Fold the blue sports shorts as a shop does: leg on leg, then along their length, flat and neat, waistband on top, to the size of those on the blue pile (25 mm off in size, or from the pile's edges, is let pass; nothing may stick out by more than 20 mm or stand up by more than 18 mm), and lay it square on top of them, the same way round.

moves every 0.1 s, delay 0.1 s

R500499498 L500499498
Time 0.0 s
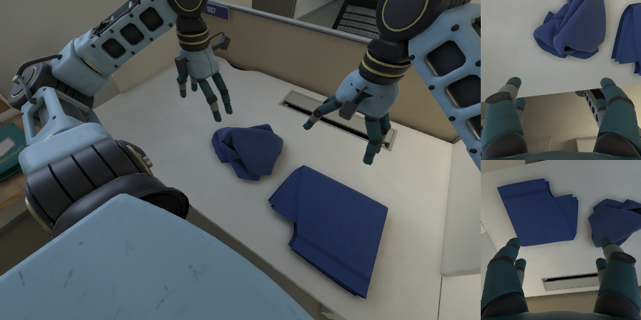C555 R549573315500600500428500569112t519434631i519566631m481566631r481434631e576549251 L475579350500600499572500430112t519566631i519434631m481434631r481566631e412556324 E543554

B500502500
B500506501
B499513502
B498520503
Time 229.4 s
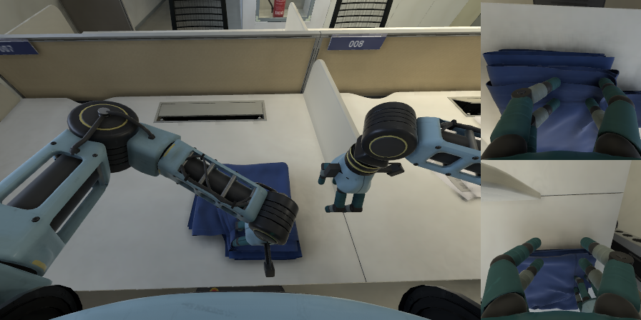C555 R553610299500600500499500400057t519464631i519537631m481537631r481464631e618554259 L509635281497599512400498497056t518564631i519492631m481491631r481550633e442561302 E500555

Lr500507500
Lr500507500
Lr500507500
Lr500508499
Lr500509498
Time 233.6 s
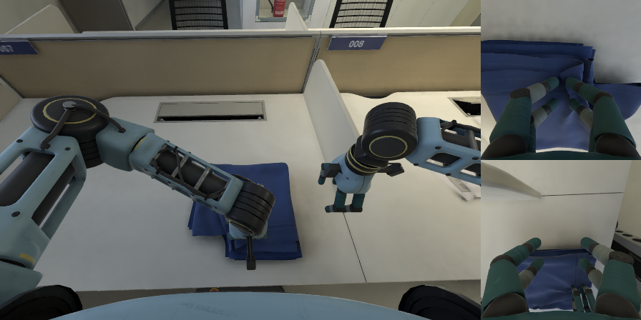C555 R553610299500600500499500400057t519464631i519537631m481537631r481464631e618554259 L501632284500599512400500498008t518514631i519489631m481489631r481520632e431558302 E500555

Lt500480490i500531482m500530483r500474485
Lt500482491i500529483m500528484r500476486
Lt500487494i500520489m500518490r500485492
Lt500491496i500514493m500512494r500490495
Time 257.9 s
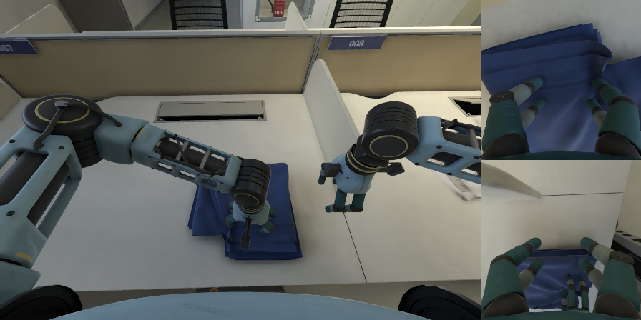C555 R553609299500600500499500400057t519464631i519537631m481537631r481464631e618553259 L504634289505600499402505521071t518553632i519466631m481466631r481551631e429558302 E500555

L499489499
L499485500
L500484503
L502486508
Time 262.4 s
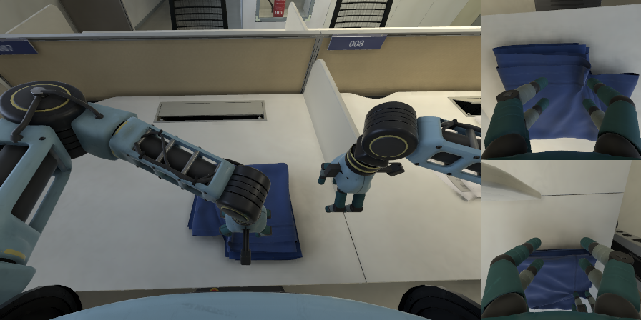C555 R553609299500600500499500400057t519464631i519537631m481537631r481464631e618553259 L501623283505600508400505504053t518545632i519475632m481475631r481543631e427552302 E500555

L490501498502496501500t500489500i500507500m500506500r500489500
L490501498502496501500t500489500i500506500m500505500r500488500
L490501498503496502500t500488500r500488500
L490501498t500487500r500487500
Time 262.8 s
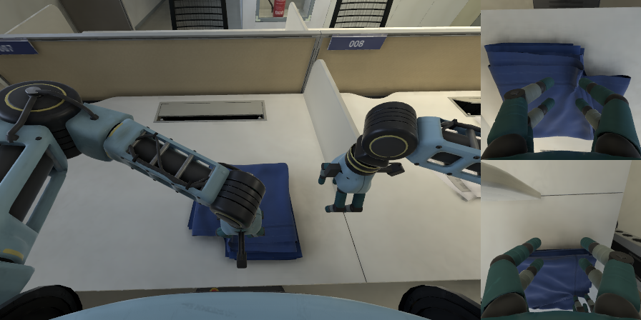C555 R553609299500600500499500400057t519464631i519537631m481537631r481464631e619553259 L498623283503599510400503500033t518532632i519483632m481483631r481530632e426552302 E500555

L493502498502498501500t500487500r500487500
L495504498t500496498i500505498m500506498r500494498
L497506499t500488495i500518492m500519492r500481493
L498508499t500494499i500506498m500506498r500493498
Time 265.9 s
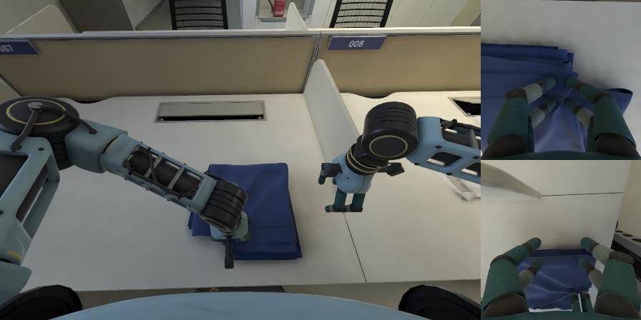C555 R553610299500600500499500400057t519464631i519537631m481537631r481464631e619553259 L491635283502600507400502498015t519516631i519484631m481484631r481515631e420557301 E500555

hold
hold
hold
hold
hold
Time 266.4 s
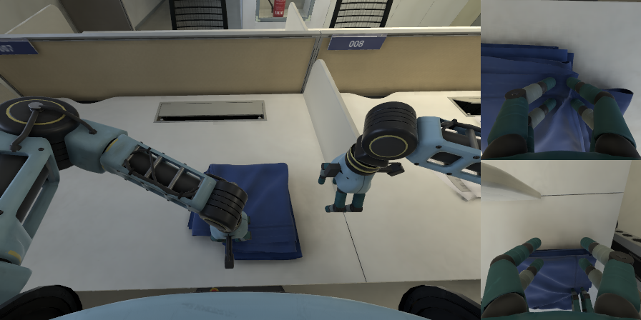C555 R553609299500600500499500400057t519464631i519537631m481537631r481464631e619553259 L491635283502600506400502498015t519516632i519485631m481485631r481524631e420557301 E500555

hold
hold
Lt500492499
hold
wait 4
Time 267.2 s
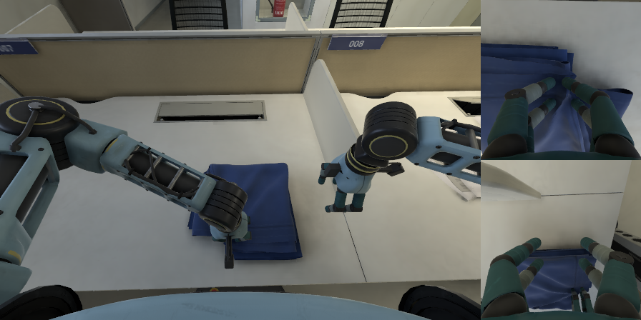C555 R554609299500600500499500400057t519464631i519537631m481537631r481464631e619553259 L491635283502600506400503498008t519509631i519484631m481484631r481524631e420557301 E500555

hold
hold
hold
Lt500515500
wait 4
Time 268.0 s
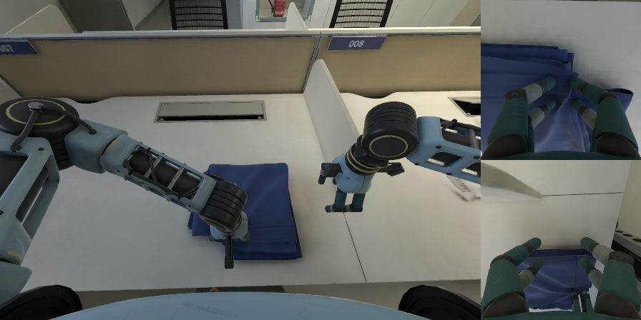C555 R553609299500600500499500400057t519464631i519537631m481537631r481464631e618553259 L491635283502600506400503498021t519522631i519485631m481485631r481524631e420557301 E500555

hold
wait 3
L498502499501500498500
L498502499503501495500
L498502499504501493500e489498497
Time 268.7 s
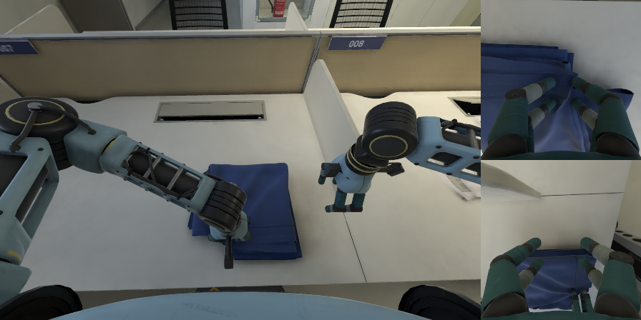C555 R553609299500600500499500400057t519464631i519537631m481537631r481464631e618553259 L491635283504600507400504498023t519524631i519485631m481484631r481524631e420557300 E500555

L498502498504501493500
L498502499504501493500
L498502499504501493500
L499502499503500494500
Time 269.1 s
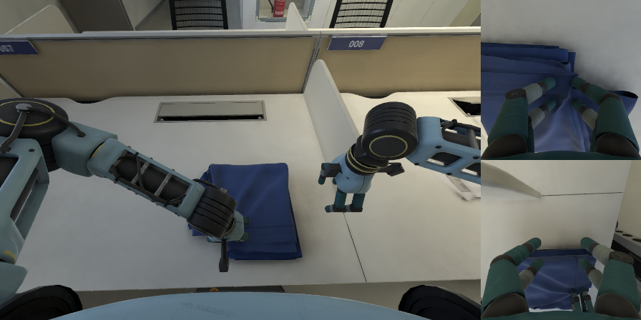C555 R554610299500600500499500400057t519464631i519537631m481537631r481464631e619553259 L491635283512599511401512499023t519524631i519485631m481484631r481525631e416557300 E500555

hold
Lt499501501
Lt499502501
hold
Lt499503501
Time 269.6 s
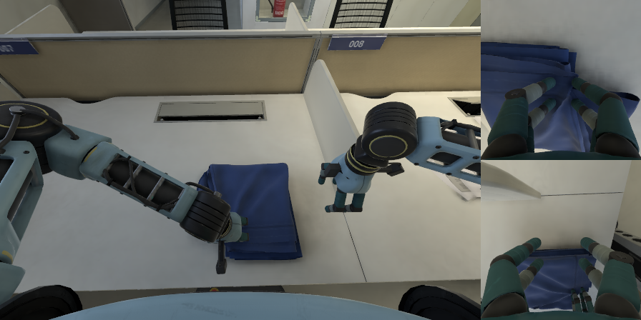C555 R554610299500600500499500400057t519464631i519537631m481537631r481464631e619553259 L491635283515598513401516499023t518524631i519484631m481484631r481525631e413557299 E500555

Lt499509501
Lt499513500
Lt500516499
Lt501514499
Lt502508500
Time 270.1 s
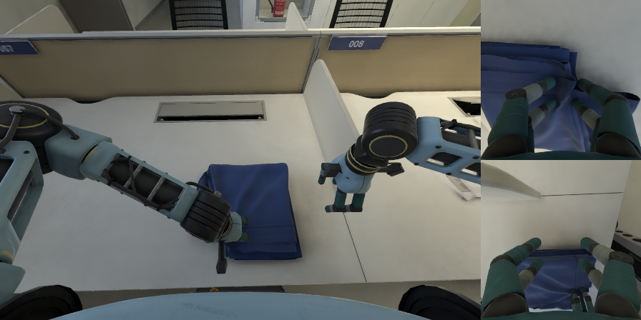C555 R553610299500600500499500400057t519464631i519537631m481537631r481464631e618553259 L491635283515598513401516499032t518533630i519485631m481484631r481525631e413557299 E500555

Lt503500501
Lt502497502
L499502499
hold
Lm500500499
hold
L500502499501500499500
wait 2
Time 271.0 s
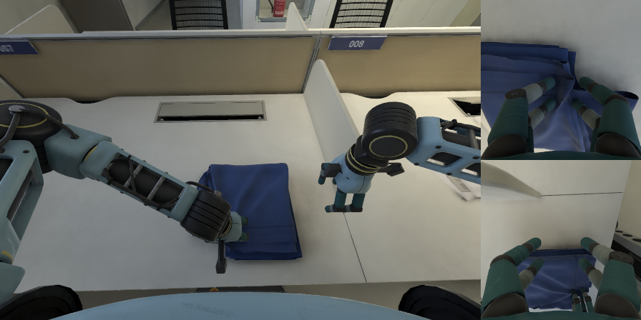C555 R554610299500600500499500400057t519464631i519537631m481537631r481464631e619553259 L491635283515598513401515500034t520535632i519484631m481484631r481525631e414557299 E500555

L500503499502500496500
L500503499504500493500
hold
hold
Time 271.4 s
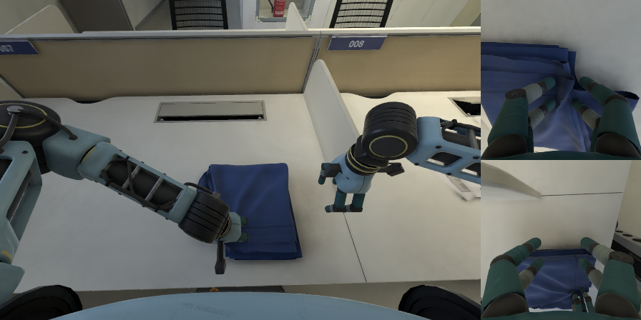C555 R554610299500600500499500400057t519464631i519537631m481537631r481464631e619553259 L491635283517597514401517500034t520534631i519484631m481484630r481525631e412557298 E500555

hold
L501504500501500498500
hold
hold
L500501500
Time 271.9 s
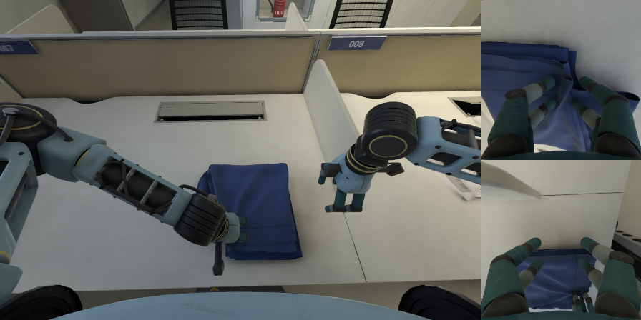C555 R554610299500600500499500400057t519464631i519537631m481537631r481464631e619553259 L491635283519597516402519501034t520534631i519484631m481484630r481525631e411557298 E500555

L500497500
L500492500
L501487499
L500484499t501499500
L500483499
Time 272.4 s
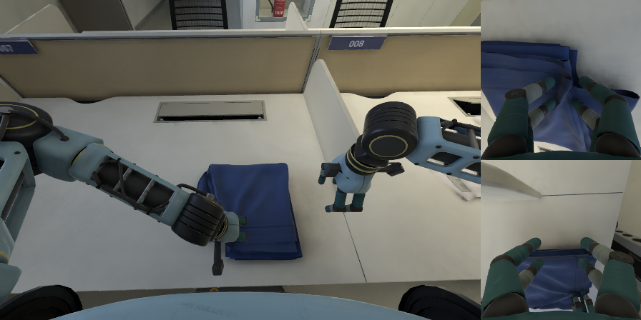C555 R554609299500600500499500400057t519464631i519537631m481537631r481464631e619553259 L491633283520597516402521501033t520534632i519484631m481484630r481525631e410556297 E500555

L500485499499500502500
L501487499498499505500
L502488499498499507500
L502489498497499508500
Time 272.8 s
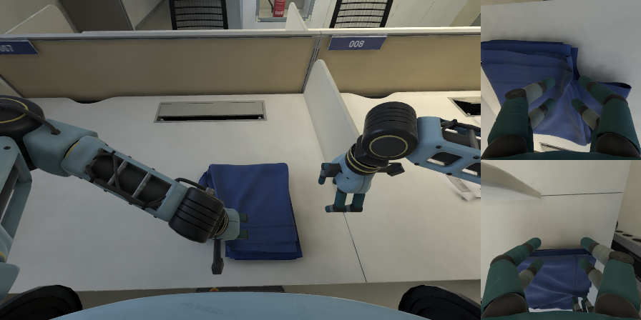C555 R554609299500600500499500400057t519464631i519537631m481537631r481464631e619553259 L491628283519597516402519501033t521533632i519484631m481484630r481525631e411553298 E500555

L502490498497499508500
L501490498497499507500
L501493498498499505500
hold
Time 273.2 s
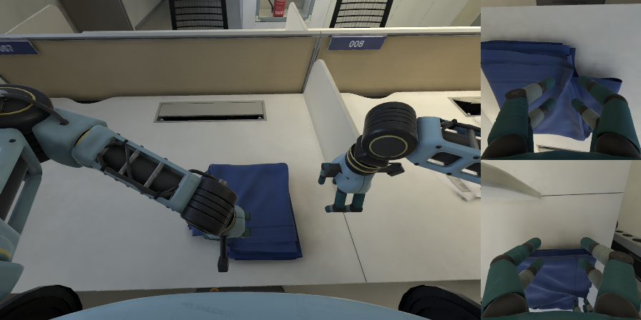C555 R553610299500600500499500400057t519464631i519537631m481537631r481464631e619553259 L491624283510599513401510499033t521533632i519484631m481484630r481525631e416551300 E500555

hold
hold
hold
Rt500488500i500512500m500512500r500488500 L496499514499499501500t497497499i500486500m500486501r500505500
Rt500476500i500524500m500524500r500476500 L493497530497499502500
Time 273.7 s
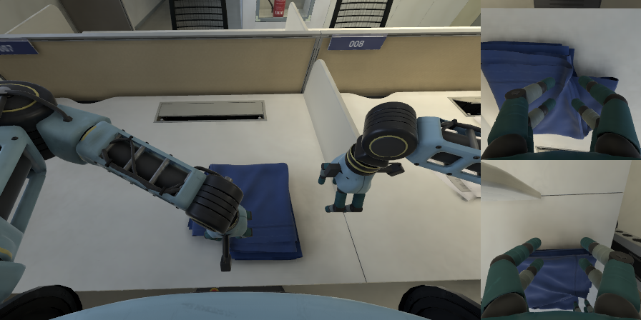C555 R554610299500600500499500400057t519464631i519537631m481537631r481464631e619553259 L492623282507599512400508498033t521533632i519484631m481484630r481525631e417550300 E500555

Rt500475500i500527500m500527500r500473500 L491496542496498503500e486490495
Rt500484500i500520500m500520500r500480500 L491495546495498503500
Rt500491499 L491496547495498502500
L491497547496498502500
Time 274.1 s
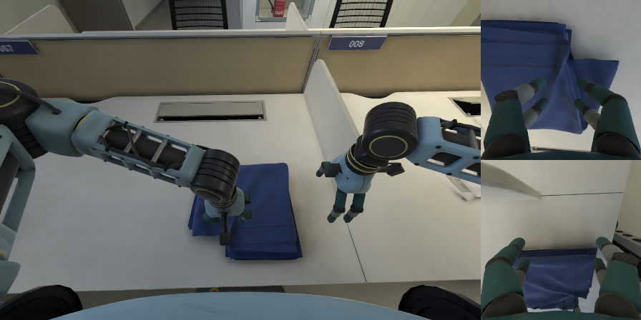C555 R554610299500600500499500400108t519438631i519562632m481562632r481438632e619553259 L489623294504600508400504496043t518530631i519471631m481471631r481529631e414548299 E500555

Rt500498500 L491499547497499502500
L491501547
L492503547
L492504547
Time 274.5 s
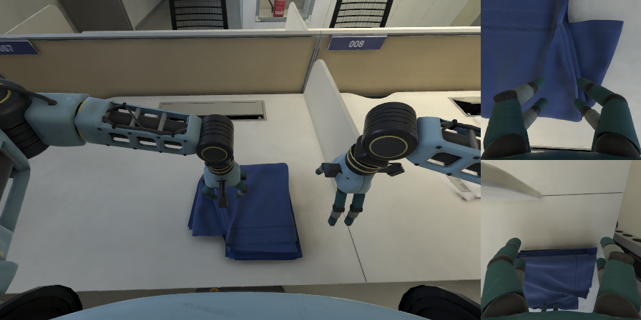C555 R554610299500600500499500400112t519434631i519566631m481566631r481434631e619553259 L487622310502600503400502495044t518530631i519470631m481471631r481530631e412548298 E500555

L492505546
L493504544e508503503
L495503531e507499503
Le504498501
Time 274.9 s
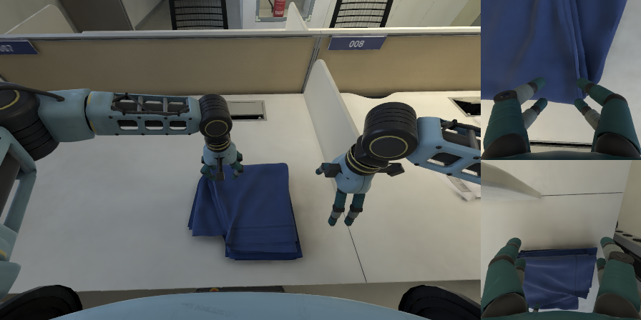C555 R554610299500600500499500400112t519434631i519566631m481566631r481434631e619553259 L485624325502600502400502495044t518530631i519470631m481471631r481530631e414550299 E500555

hold
L499499500
hold
hold
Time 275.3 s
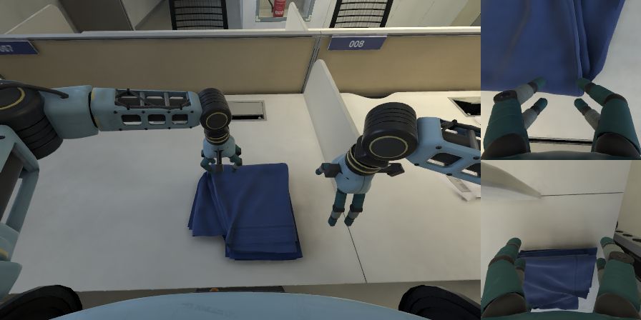C555 R554610299500600500499500400112t519434631i519566631m481566631r481434631e619553259 L484624330502600503400502495044t518530631i519470631m481471631r481530631e415549299 E500555

L499506497500503501500
L498512495499505502500
L498517494
L498518496499503501500
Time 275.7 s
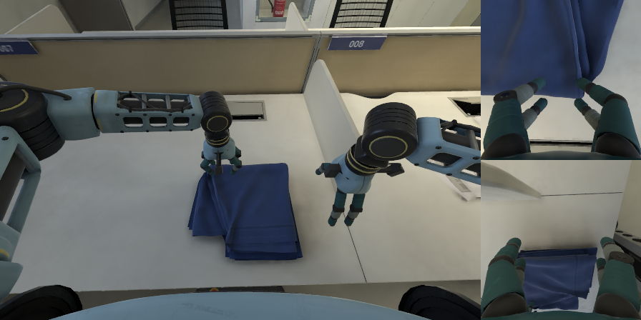C555 R554610299500600500499500400112t519434631i519566631m481566631r481434631e619553259 L484627329500600502400500498044t518530631i519470631m481471631r481530631e415550299 E500555

L499516498
L499514499
L499511499
L499509499
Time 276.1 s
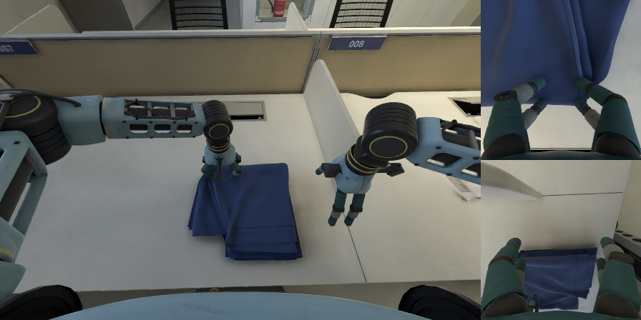C555 R554610299500600500499500400112t519434631i519566631m481566631r481434631e619553259 L484632328500600502400500500044t518530631i519470631m481471631r481530631e416553300 E500555

L500506499
L500505499
L499504499
L499504499
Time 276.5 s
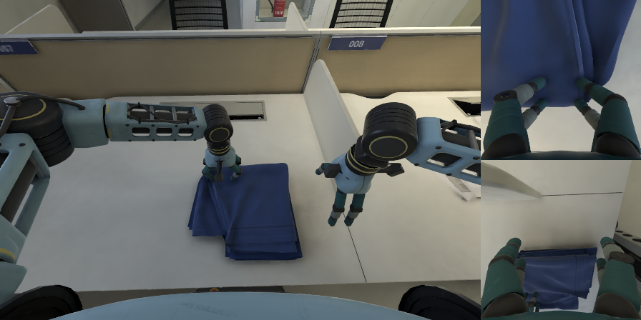C555 R554610299500600500499500400112t519434631i519566631m481566631r481434631e619553259 L484634328500600502400500500044t518530631i519470631m481471631r481530631e417554300 E500555

hold
hold
Lm500499500
hold
Li500499500
hold
Lr500501501
Lt501500501
hold
L499502499m500499499r500501500
L499503499
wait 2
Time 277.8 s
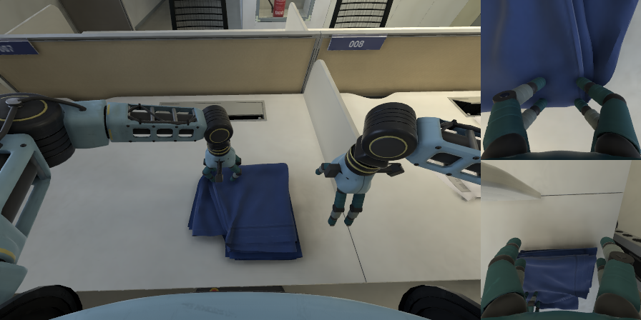C555 R554610299500600500499500400112t519434631i519566631m481566631r481434631e619553259 L484635329500600502400500500044t519530632i519470631m481470630r481530631e417555300 E500555

Lt499500500
Lt499500499m500499501
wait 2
Lm500499501
hold
L499499499
L499495499
L499490499r500502500
L499486499m500499500
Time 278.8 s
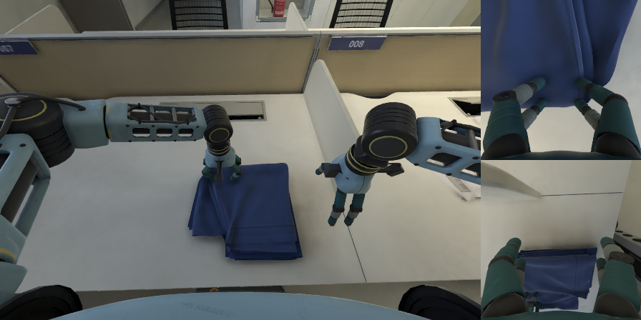C555 R554610299500600500499500400112t519434631i519566631m481566631r481434631e619553259 L484634329500600502400500500044t518530631i519470631m481470632r481530631e417555300 E500555

L499482499r500501500
L501480498m500500499r500499500
L505478496r500499500
L511477492i500501500m500501500
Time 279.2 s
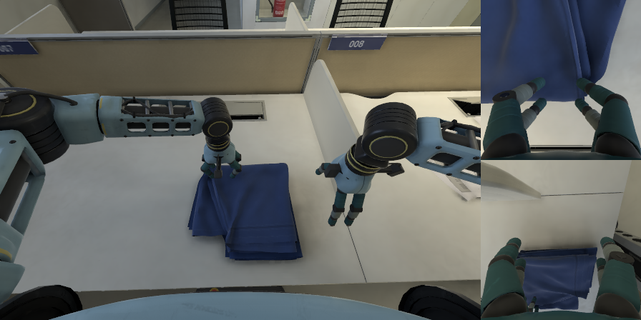C555 R554610299500600500499500400112t519434631i519566631m481566631r481434631e619553259 L484629328500600502400500500044t518530631i519469631m481469631r481531631e416552299 E500555

L518479489e511489504
L523483486e517490504
L527488484
L529491483
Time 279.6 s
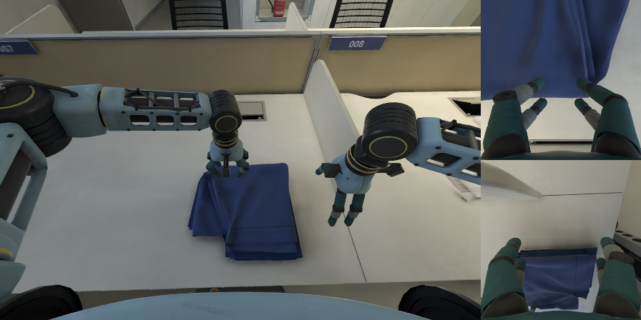C555 R554610299500600500499500400112t519434631i519566631m481566631r481434631e619553259 L490622325500600502400500500044t518530631i519470631m481470631r481530631e418549300 E500555

L530492482
L528493483
L520495488
L510497493
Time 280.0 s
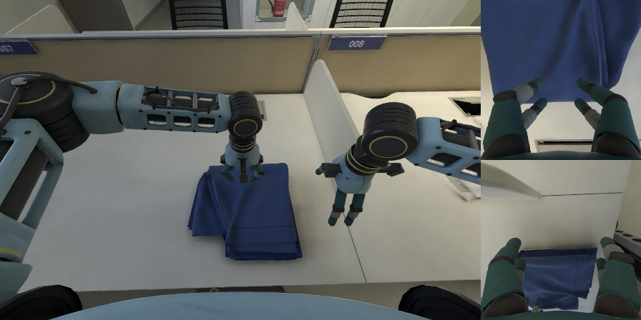C555 R553610299500600500499500400112t519434631i519566631m481566631r481434631e619553259 L500619319499600502400499500044t518530631i519470631m481470631r481530631e426548302 E500555

hold
hold
hold
hold
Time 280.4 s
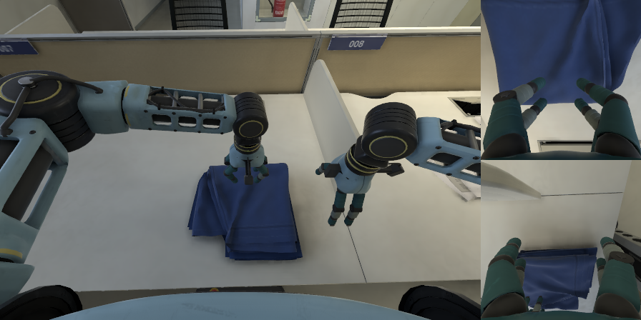C555 R553610299500600500499500400112t519434631i519566631m481566631r481434631e619553259 L501619318500600502400500500044t518530631i519470631m481470631r481530631e428548302 E500555

L510502504500499500500
L520504509500498500500
L528505513500497500500
L530505515
L531505515501497499500
